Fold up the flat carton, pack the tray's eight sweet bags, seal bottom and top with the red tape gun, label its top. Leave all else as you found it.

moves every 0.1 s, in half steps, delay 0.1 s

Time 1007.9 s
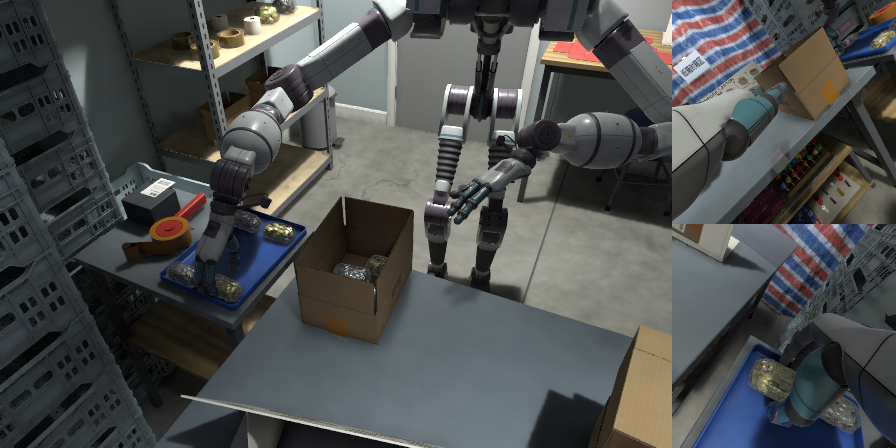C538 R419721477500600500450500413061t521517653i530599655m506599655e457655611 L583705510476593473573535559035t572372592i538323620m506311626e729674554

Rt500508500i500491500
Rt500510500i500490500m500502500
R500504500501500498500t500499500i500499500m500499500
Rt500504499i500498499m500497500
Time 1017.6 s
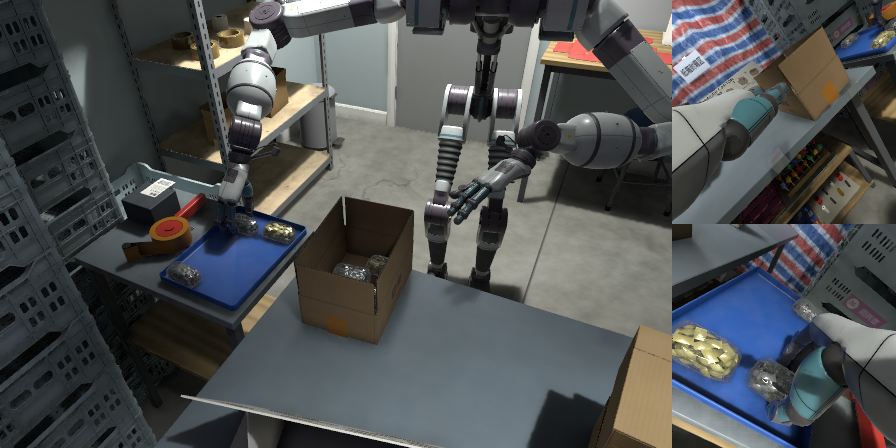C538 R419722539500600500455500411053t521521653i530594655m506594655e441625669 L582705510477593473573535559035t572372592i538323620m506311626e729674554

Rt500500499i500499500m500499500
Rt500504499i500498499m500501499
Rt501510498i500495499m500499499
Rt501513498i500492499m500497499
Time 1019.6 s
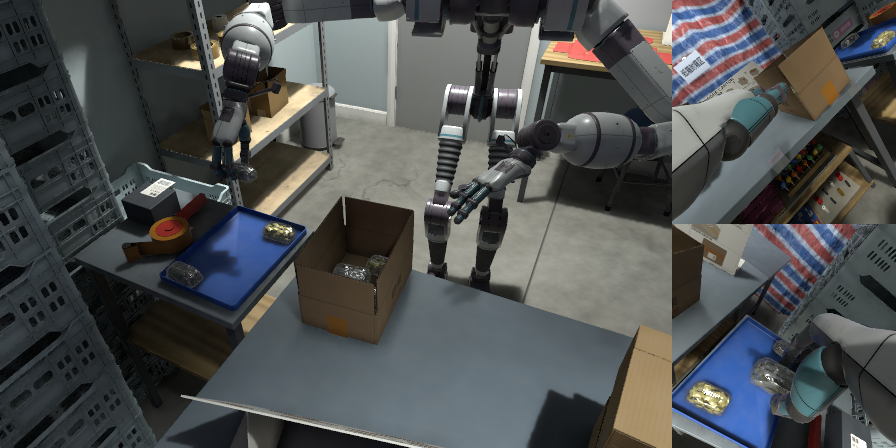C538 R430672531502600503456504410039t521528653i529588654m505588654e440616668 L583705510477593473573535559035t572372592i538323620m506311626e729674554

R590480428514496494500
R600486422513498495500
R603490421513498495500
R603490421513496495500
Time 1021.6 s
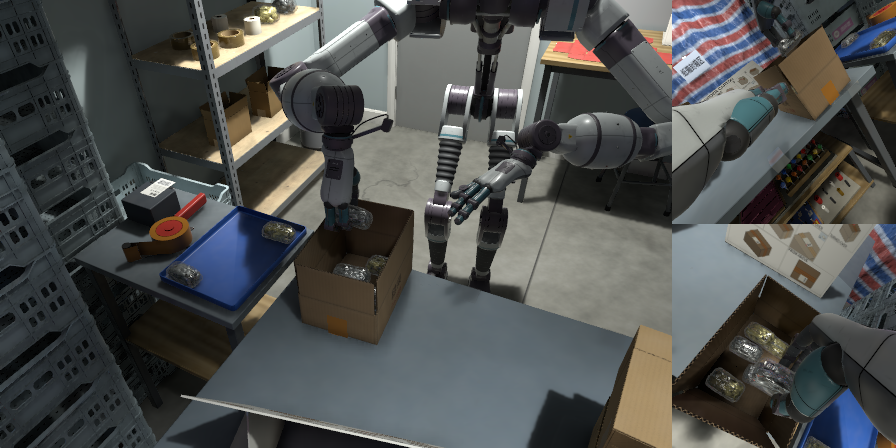C538 R499682481514593535465538414039t521529653i529588654m505588654e464647592 L583705510476594474573535559035t572372592i538323620m506311626e729674554

R507624519e501548536
R513618524t501508499i500493499
R511592523t500503500i500498500m500499500
R507562521t500499500i500501500m500501500
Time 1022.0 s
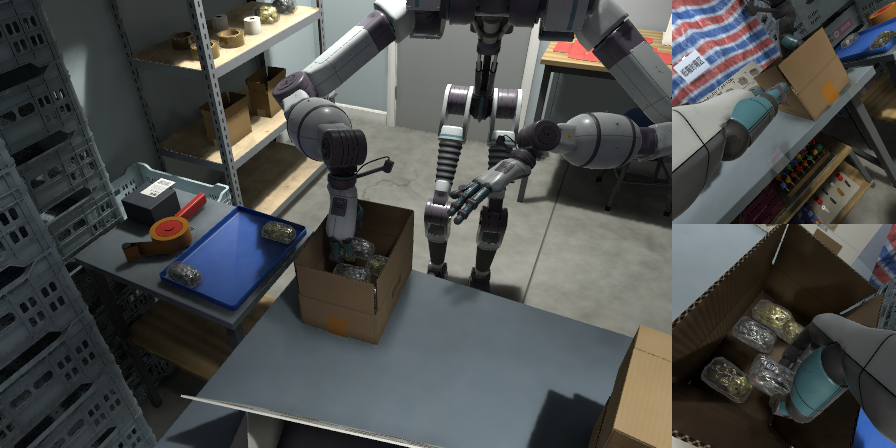C538 R501705485514593535465538414040t521528653i529588655m505588654e464655597 L583705510476594473573535559035t572372592i538323620m506311626e729674554

R505542518
R506534514i500501500m500501500
R504520506t500500499m500501500
R501512503t500499500i500505500m500503500
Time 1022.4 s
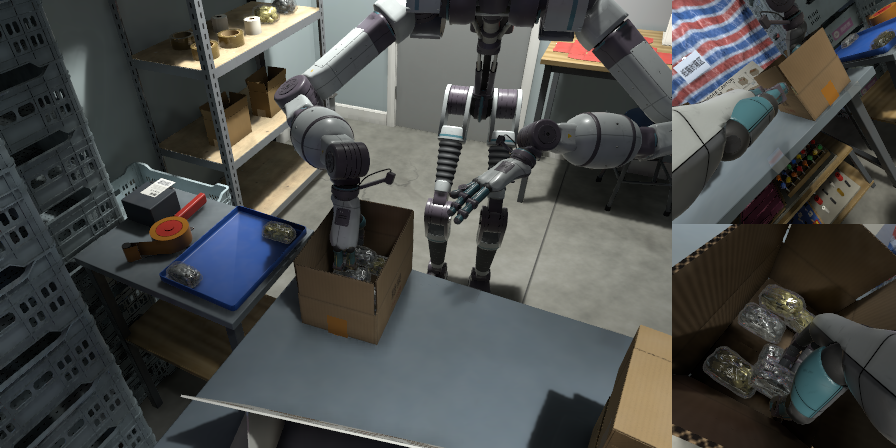C538 R502713489514593534465537414044t521525653i529589654m505589654e464660602 L583705510476593473573535559035t572372592i538323620m506311626e729674554

Rt501495500i500509500m500507500
R498502499t501490500i500515500m500510500
R493470488t501489500i500518500m500509500
R487434476t500494500i500517500m501507500
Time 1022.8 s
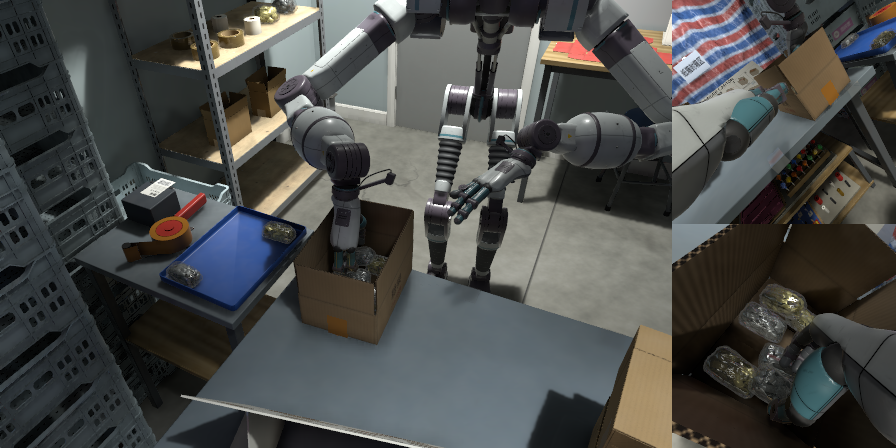C538 R501711488514593534465537414064t522516653i529601654m505599654e464660601 L582705510477594473573535559035t572372592i538323620m506311626e729674554

R488410470t500499500i500504500m500503500e496458467
R492404476i500496500
R494394486i500494500
R496388494m500499500
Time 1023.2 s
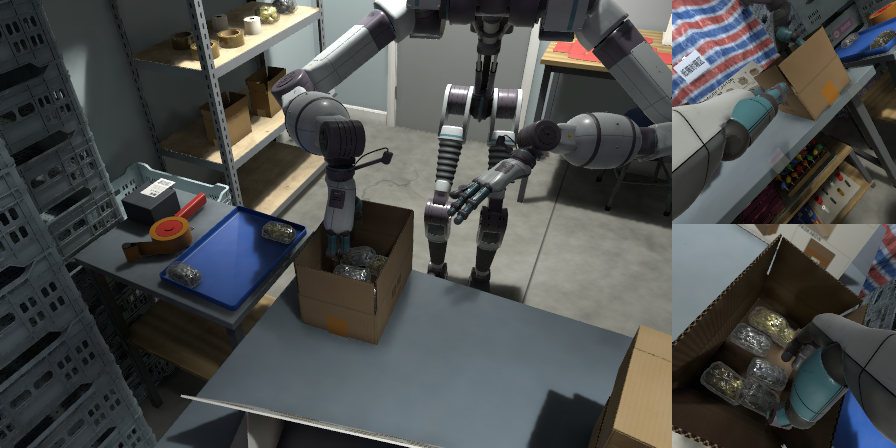C538 R499690483514593534465537414068t522515653i529603654m505602654e463651594 L583705510477594473573535559035t572372592i538323620m506311626e729674554

R496388500
R489398508500500500500i500499501e487454489
R466426528495500502500
R443456550488500506500
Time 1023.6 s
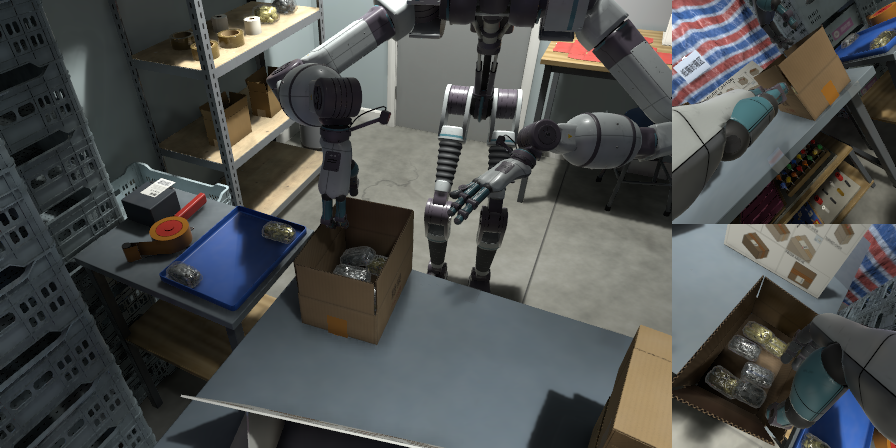C538 R496668485513594532464535413066t522515653i529602655m505601654e460642594 L583705509476593474573535559035t572372592i538323620m506311626e729674554

R425486568486500506500
R416500577484500506500
R414516576484500506500
R418528574486498506500e456482630
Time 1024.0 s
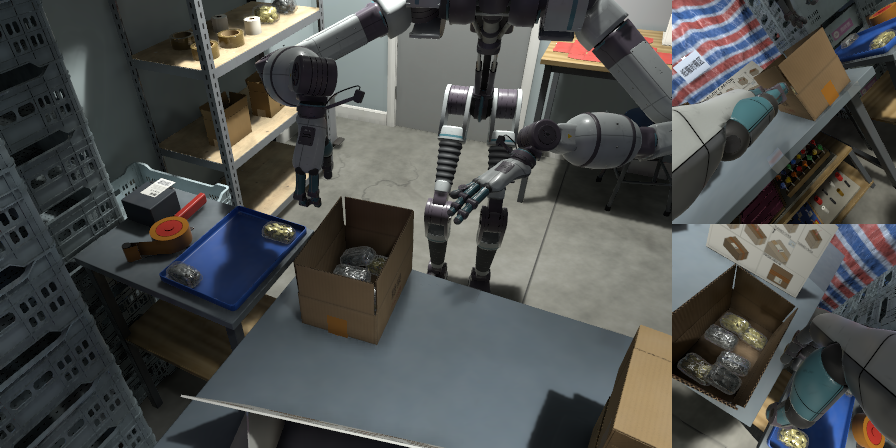C538 R478668500508598520463522410066t522515653i529601655m505601654e448641619 L582705510476593474573535559035t572372592i538323620m506311626e729674554

R421540573487498505500e462474630
R421546571485500504500e469468629
R423554572485500504500
R423552572484500506500
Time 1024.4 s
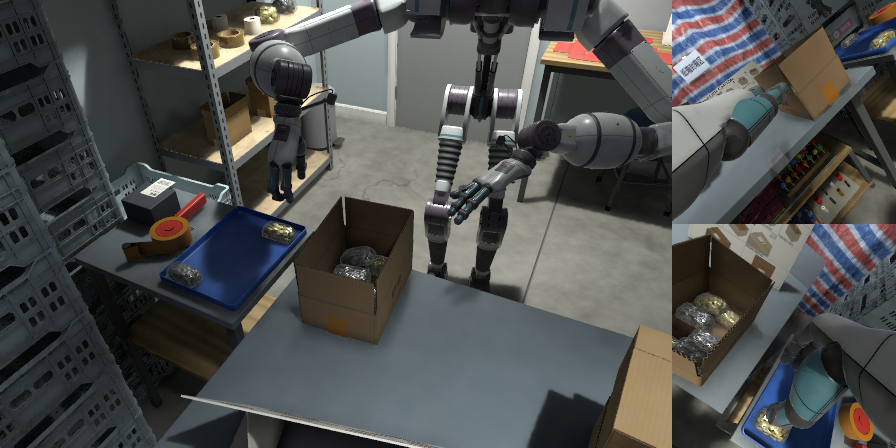C538 R461678516504599509463510408066t522515653i529601655m505601654e442634647 L583705510476593474573535559035t572372592i538323620m506311626e729674554

R421552571484500506500
R429550566487500505500
R456532541492500503500
R484510515
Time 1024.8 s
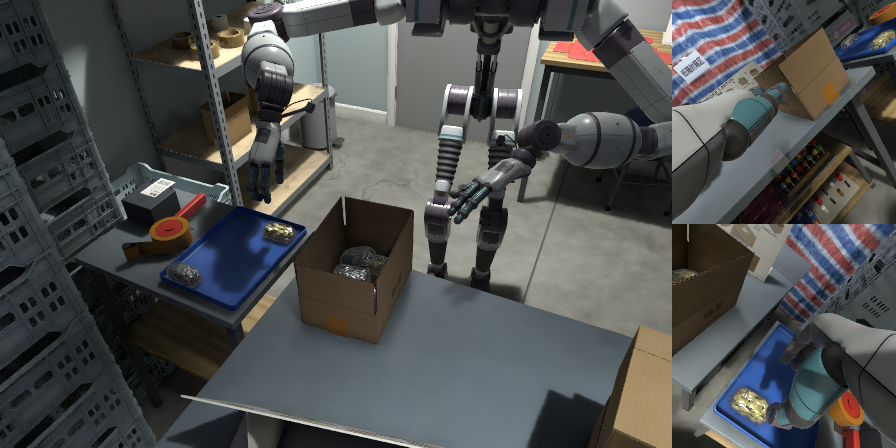C538 R447687528500600501463500407066t522515653i529601655m505601654e440624665 L582705510476593474573535559035t572372592i538323620m506311626e729674554

R498502499
hold
hold
hold
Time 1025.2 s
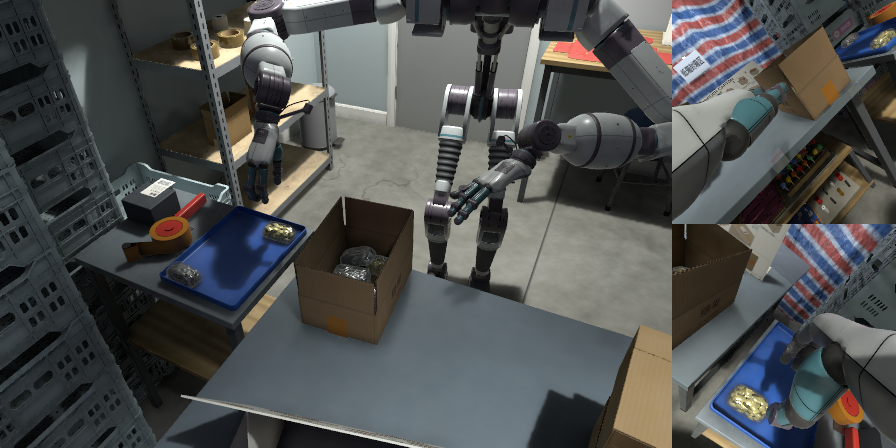C538 R446688528500600500463500407066t522515653i529601655m505601654e440621667 L583705510476594474573535559035t572372592i538323620m506311626e729674554

R499500502
R499500502
hold
hold
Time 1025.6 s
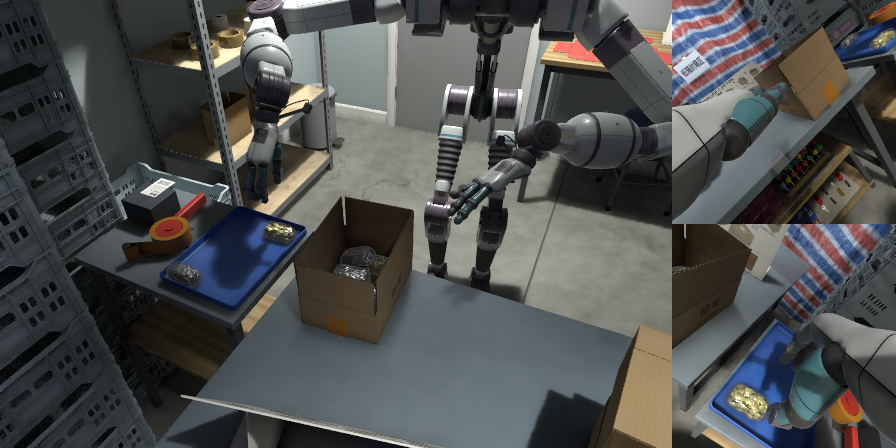C538 R446688529500600500463500407066t522515653i529601655m505601654e440621668 L582705510476594473573535559035t572372592i538323620m506311626e729674554

R499544497t500501500
R500586496t500505500i500497499m500499500
R503606495500498500500t500501500i500499499
R500600496t500503500i500498500
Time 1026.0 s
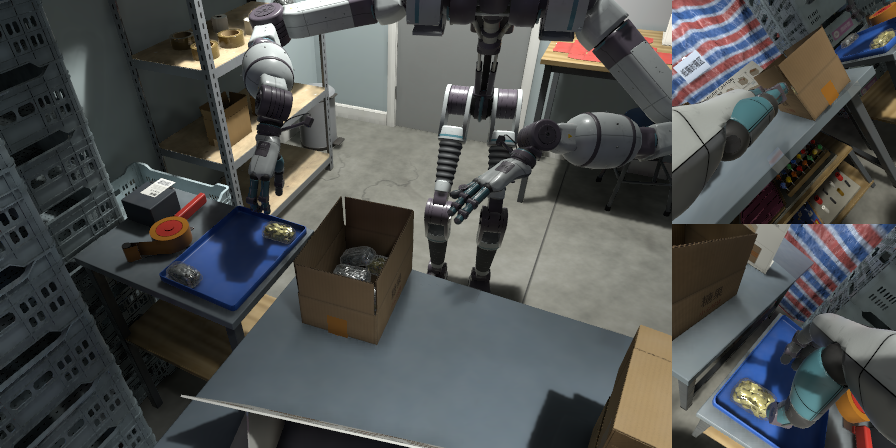C538 R446702528500600500463500407062t522517653i529599654m505600654e441627666 L582705510477594473573535559035t572372592i538323620m506311626e729674554

R501588498t500499500m500499500e505532489
R499568497
R496544489
R495528482
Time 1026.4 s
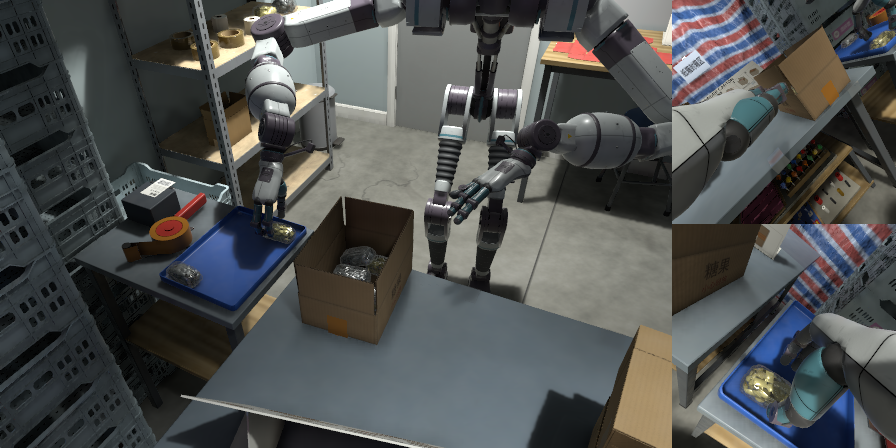C538 R446718527500600500464500407062t522517653i529599655m506600654e442634663 L582705510476593473573535559035t572372592i538323620m506311626e729674554

R495524487
R497522496i500498500m500499500
R500514500i500495500m500495500
Ri500492500m500492500
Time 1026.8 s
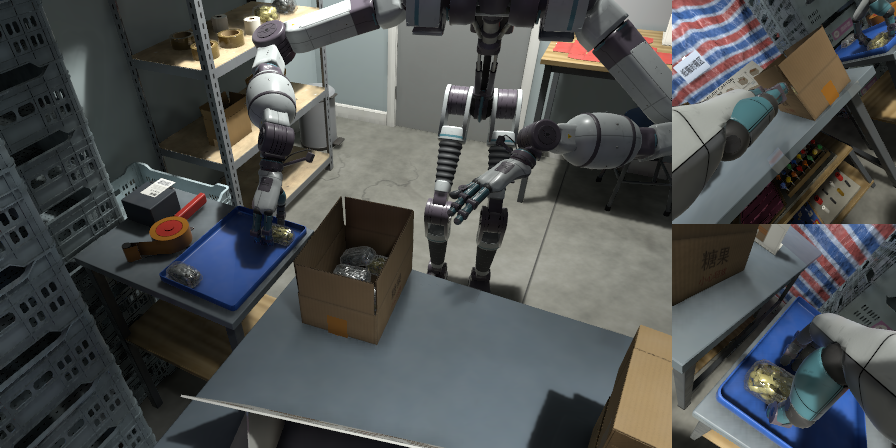C538 R445722525500600500464500407060t522516653i529597655m506598654e443638661 L582705510477594473573535559035t572372592i538323620m506311626e729674554

Ri501490500m500490500
Ri501495500m500490500
R500502500i500495500m500496500
Rt500501500i500499500
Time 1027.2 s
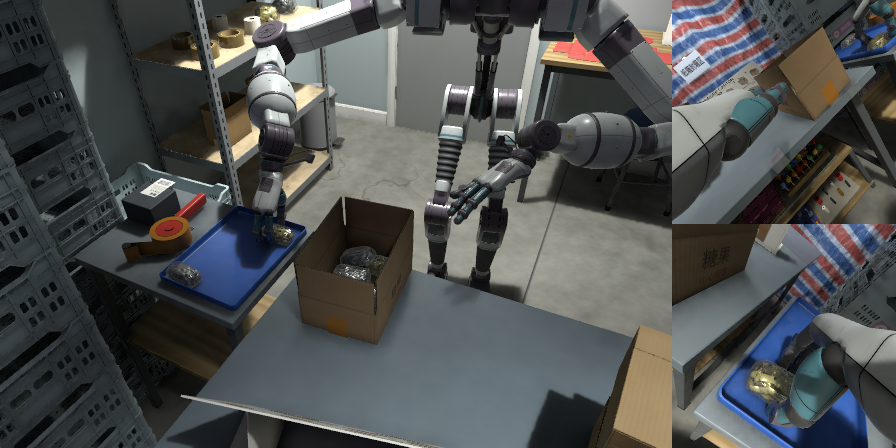C538 R445722525500600500464500407051t522516653i530588655m506587654e443638661 L583705510476594473573535559035t572372592i538323620m506311626e729674554

Rt500507500i500496499
Rt500512499i500493498m500498499
Rt501515499i500491498m500497499
hold
Rt501514498i499489498m500495499
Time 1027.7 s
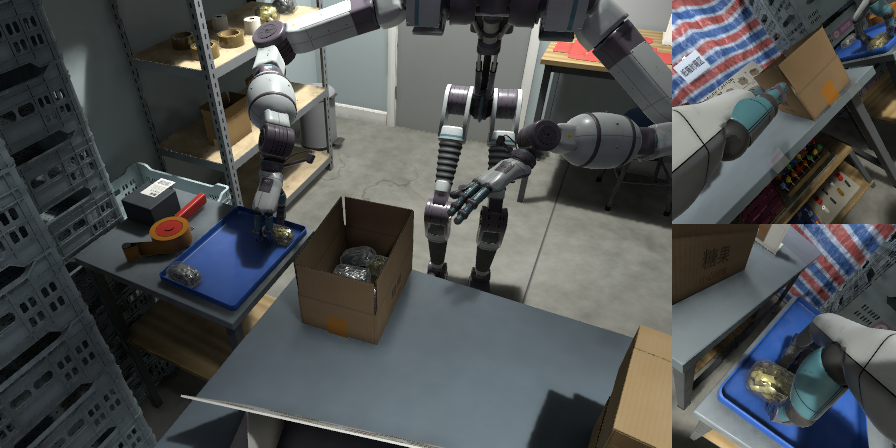C538 R445722525500600500464500407046t521520653i530586654m506587654e443638661 L583705510477594473573535559035t572372592i538323620m506311626e729674554

Rt501514498i499488498m500494499
hold
R500494500
R500470500
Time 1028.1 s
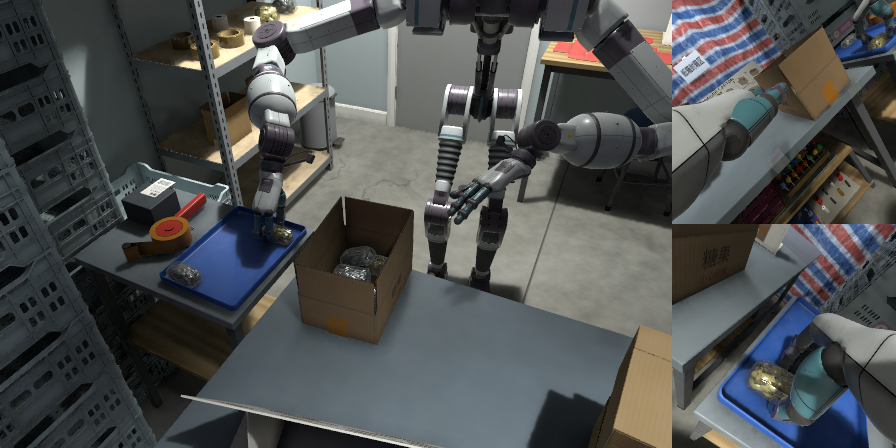C538 R445722525500600500464500407041t521522653i530584654m505584654e443638661 L582705510477594473573535559035t572372592i538323620m506311626e729674554

R500438500
R500408500
R500388500t502515498i500489498m501496500
R500380500
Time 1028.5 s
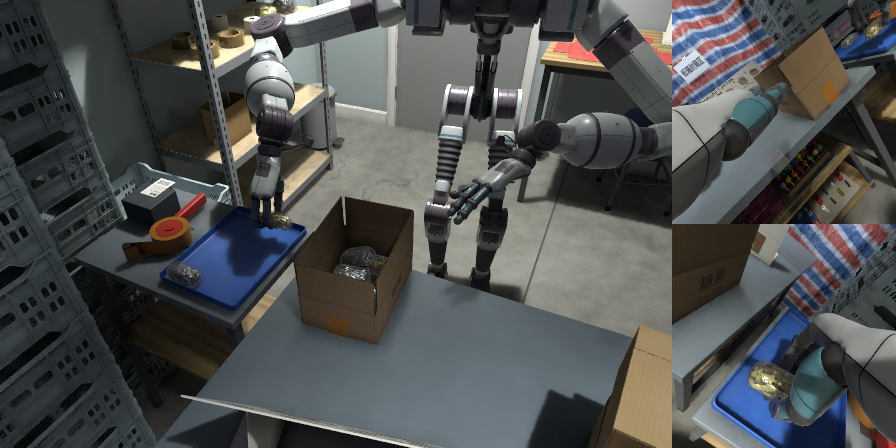C538 R445704525499600500464499407040t521523653i530583654m506583654e441630663 L582705510476593473573535559035t572372592i538323620m506311626e729674554

R504382497
R512394488
R518408477e496490480
R529424463
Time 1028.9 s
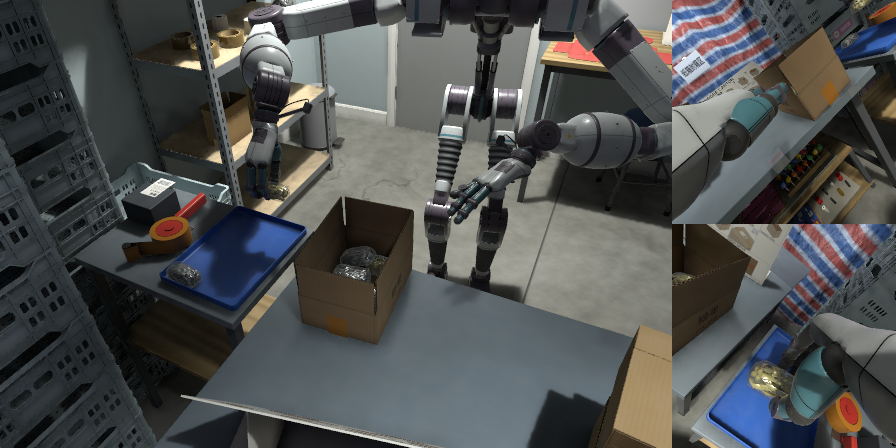C538 R448680523499600499464499407038t521524653i530582655m506582654e440625662 L583705510477593473573535559035t572372592i538323620m506311626e729674554

R539436450503500499500
R553456437504500497500
R561468423503500499500
R570480414503500499500
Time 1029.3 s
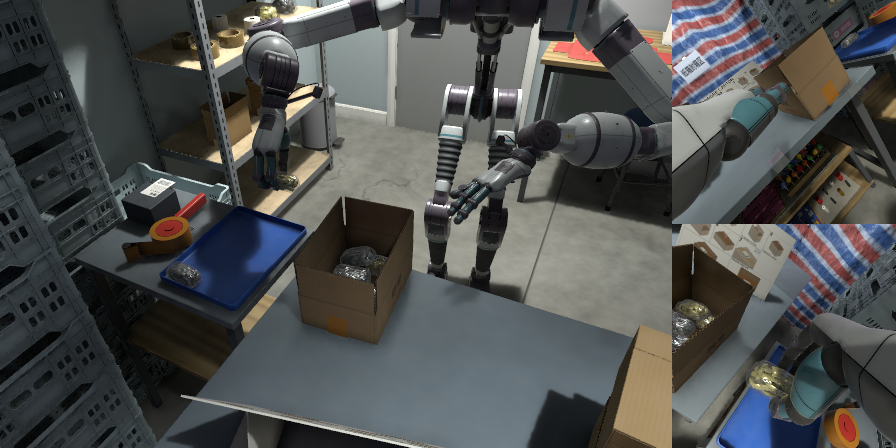C538 R458670509501600501464501407038t521524653i530582655m506582654e442634645 L582705510477594473573535559035t572372592i538323620m506311626e729674554

R573486409503502499500t502513498i500491497
R575488408504502500500e535534377
R577488408e540524380
R577486408502502501500e545518384
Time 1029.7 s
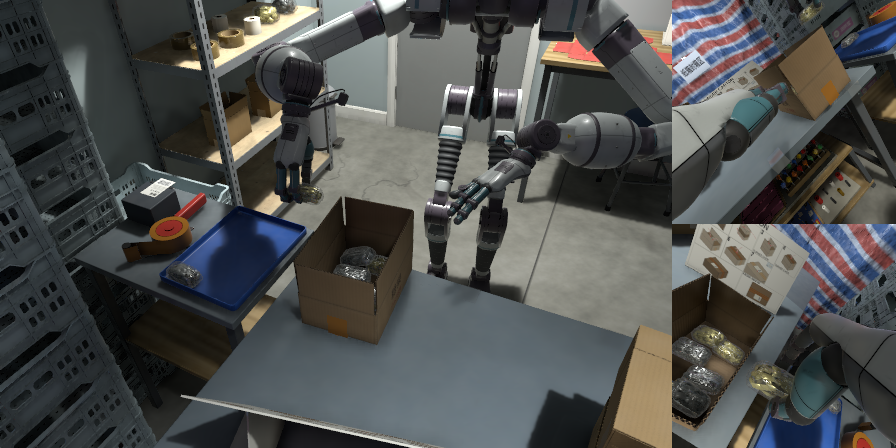C538 R475667489502600504463505407038t521524653i530582654m506582654e449642618 L582705510477594473573535559035t572372592i538323620m506311626e729674554

R577488408503502499500e550514387
R575488408e554506388
R570488414500500500500e552498401
R545494448500500500500e535500441
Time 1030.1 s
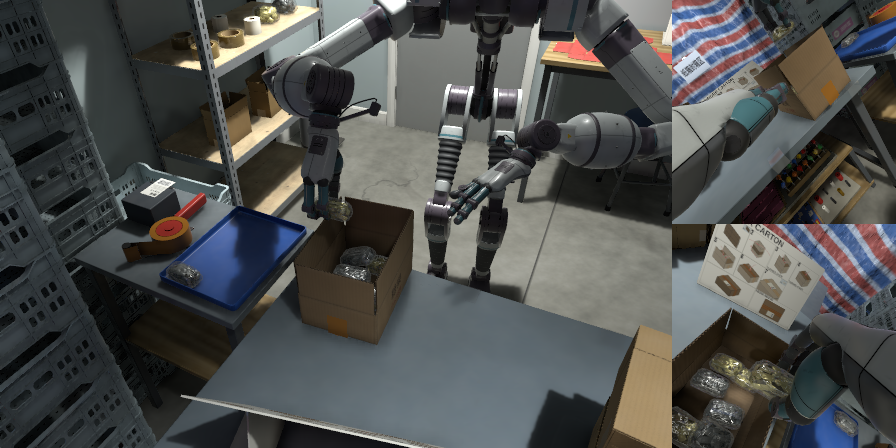C538 R491664469503600506462507408038t521524653i530582654m506582654e460643594 L583705510477594473573535559035t572372592i538323620m506311626e729674554

R515496483
hold
hold
R499502502
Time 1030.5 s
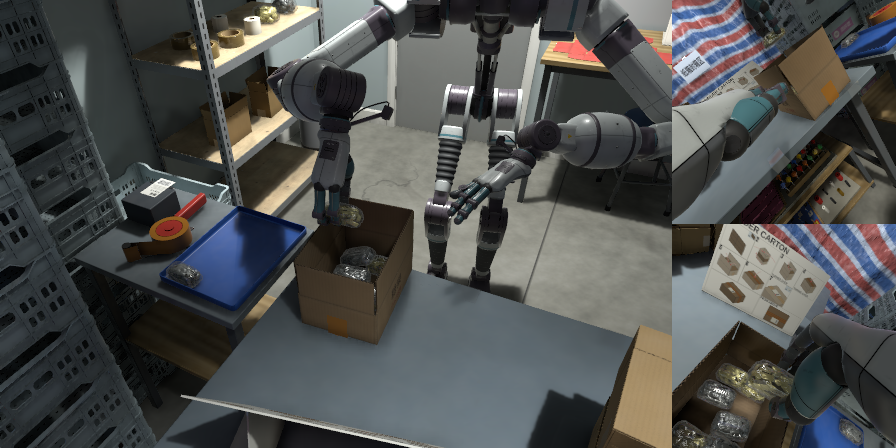C538 R493663467503600506462507408038t521524653i530582654m506582654e462643591 L582705510477594473573535559035t572372592i538323620m506311626e729674554

Rt503514498i499490498m499496498
R501502498
R501500498
hold
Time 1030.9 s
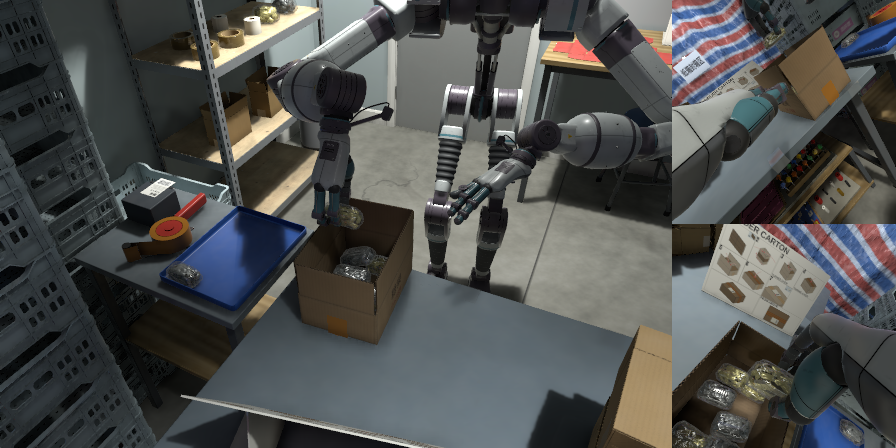C538 R493664467503600506462507408038t523524653i530582655m505582654e462644591 L583705510476594473573535559035t572372592i538323620m506311626e729674554

R500500500
hold
hold
R502552501
R502604501
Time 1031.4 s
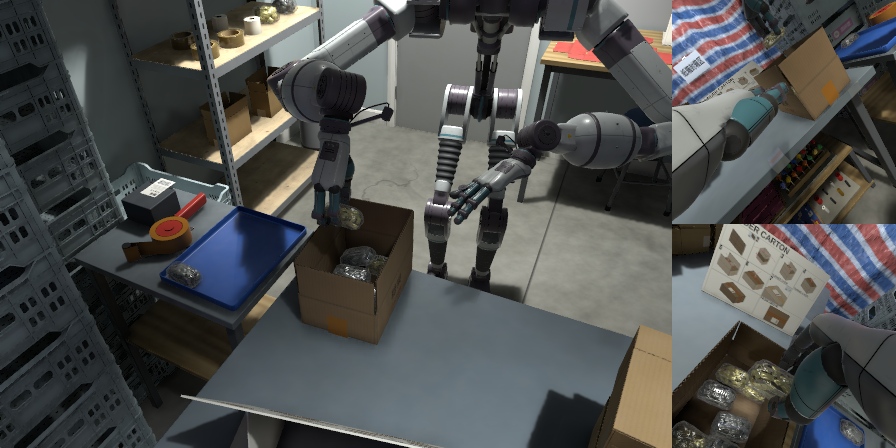C538 R493668467503600506462506408038t523524653i530582655m505581654e463645592 L583705510476593473573535559035t572372592i538323620m506311626e729674554

R499630502t501514498m501498500e506550525
R498622499e506544525
R501622503e511546523
R504618506t500510499i500493498e512544521
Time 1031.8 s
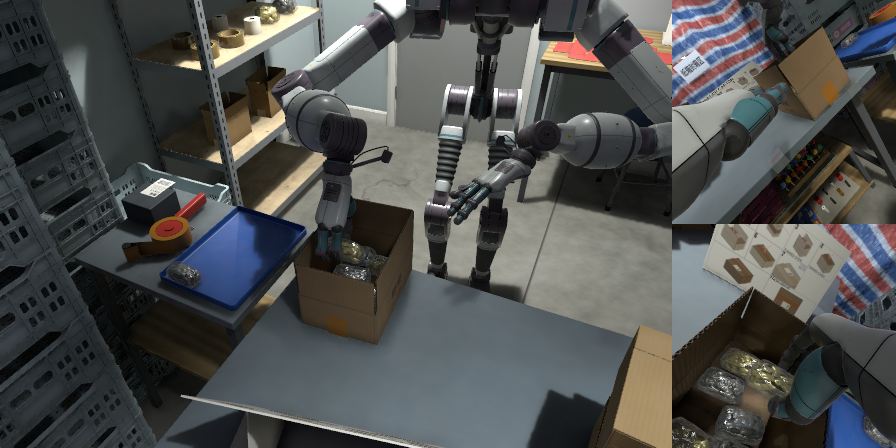C538 R493695467503600507462507408038t522524653i530583655m506582654e465656597 L582705510477594473573535559035t572372592i538323620m506311626e729674554

R504592506t500503500i500497500m500499500
R502566505t501500500i500501500m499500500
R501544503t501500500m500501500
R501536503t500500499
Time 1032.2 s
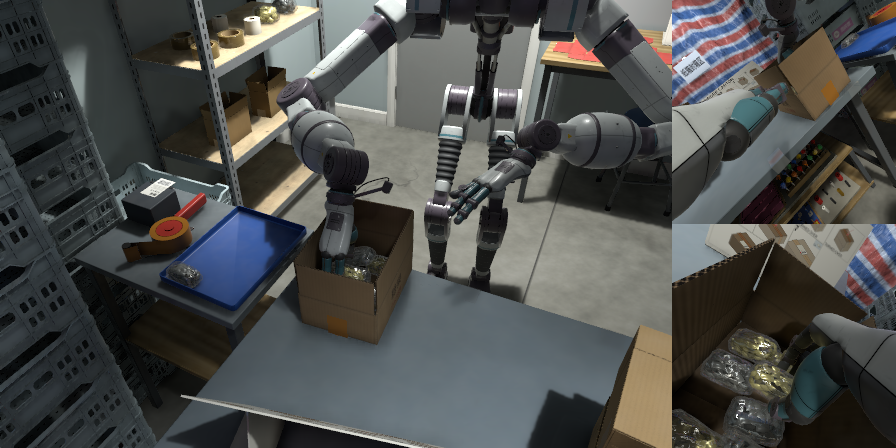C538 R494711468503600506462507408042t523522653i530585655m505583655e467662600 L582705510476594473573535559035t572372592i538323620m506311626e729674554

R499520502t500500499i500500499m500501500
Rt500498500i500502500m500503500
Rt500495500i500508499m500510499
R500494500t499492500i500515499m500515499
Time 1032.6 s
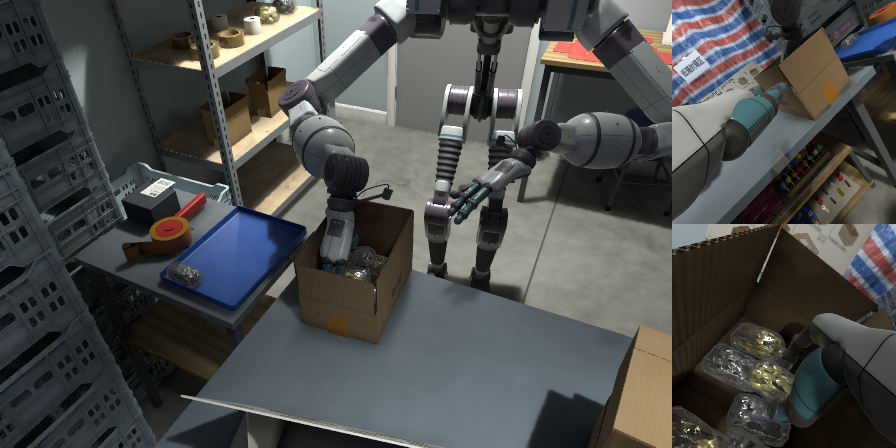C538 R494714469503600506462507408049t522519653i530588655m506588654e467663600 L583705510476594473573535559035t572372592i538323620m506311626e729674554

R499460497t499491500i500516500m500514500
R498420495t499495500i500509500
R498400495t500499500e486458482
R500396496t500502500i500499500e485454480
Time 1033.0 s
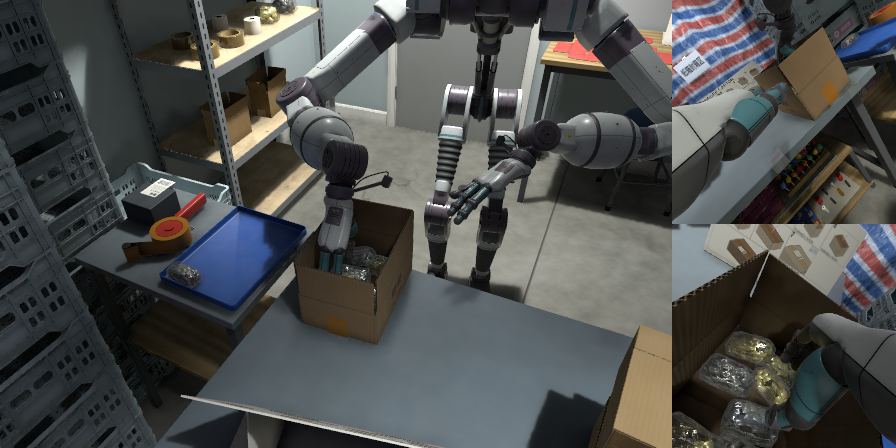C538 R494700468503600506462506408070t521511653i530602654m506601654e465658598 L582705510477594473573535559035t572372592i538323620m506311626e729674554

R499388497t500503500e488454479
R498384499t500503500e491456478
R488388501e489454481
R473406505502502501500
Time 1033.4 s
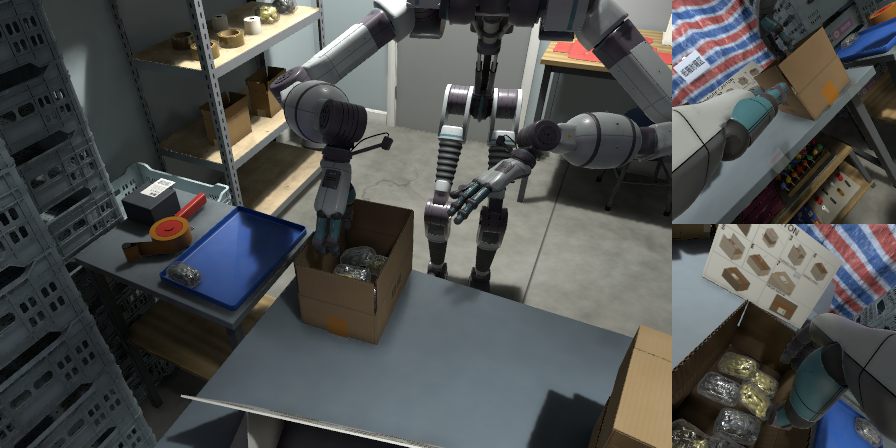C538 R492675467503600506462506408067t521514653i530601654m506601654e462648594 L583705510476594473573535559035t572372592i538323620m506311626e729674554

R438438513500504500500
R407472518498504499500
R389496522497504501500
R381506525499506502500e469484550
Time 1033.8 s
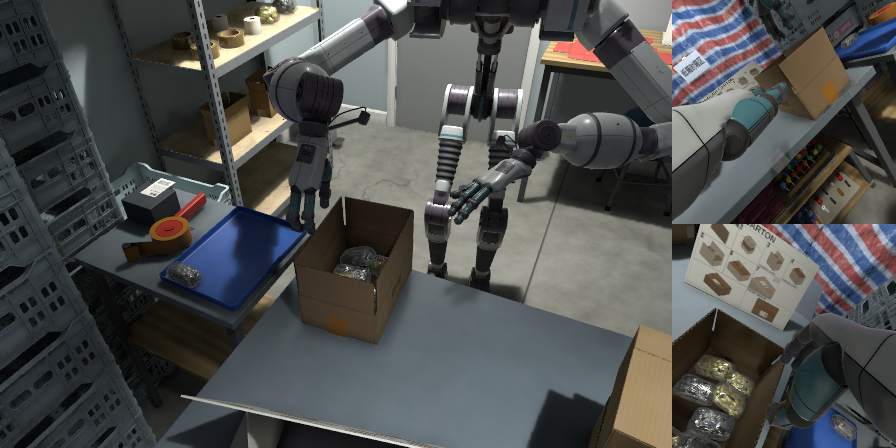C538 R475667471502600505459505409066t521515653i530601654m506601654e457644600 L583705510476593473573535559035t572372592i538323620m506311626e729674554

R382516523499506502500e471486551
R382522523497506501500e475492548
R385530522497506501500e481498544
R384530524497506501500e484496539
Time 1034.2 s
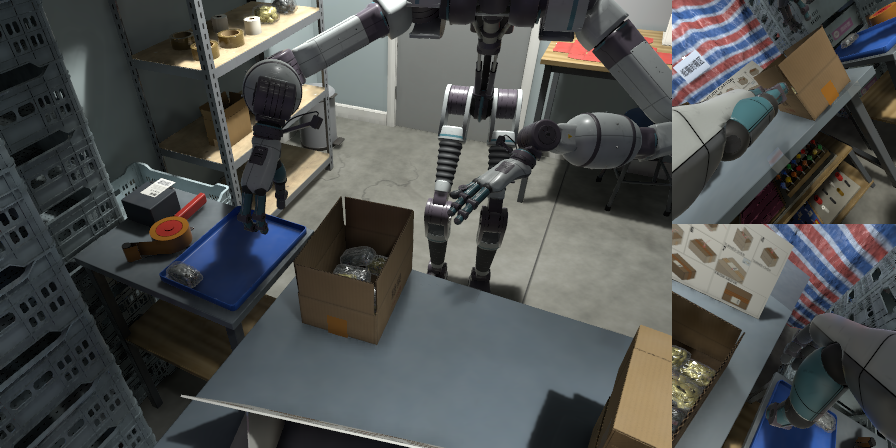C538 R449671476502600504455504411066t521515653i530601654m506601654e452641610 L583705510476593473573535559035t572372592i538323620m506311626e729674554

R384532524496506503500e485496535
R385534522496506503500e488498530
R385532522496506503500
R385530522497506501500
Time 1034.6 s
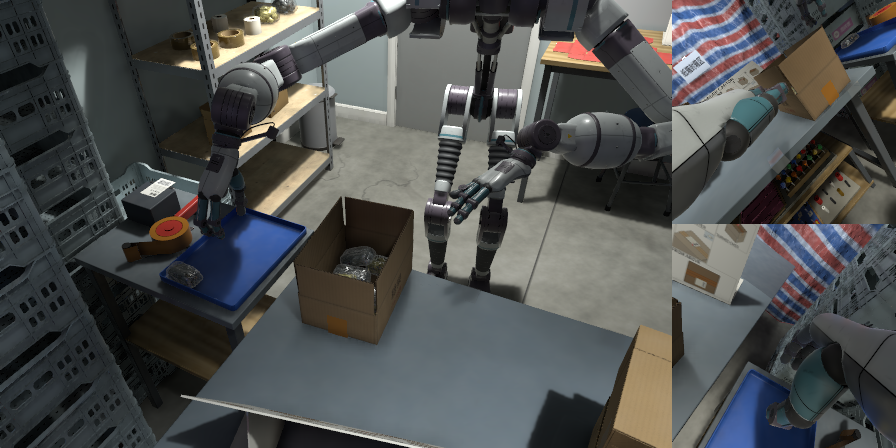C538 R423679481501600502451502413066t521515653i530601654m506601654e449641617 L582705510476593473573535559035t572372592i538323620m506311626e729674554

R385530522497506501500
R384532524496506503500
R384532524496506503500
R392530521498506504500e501492489
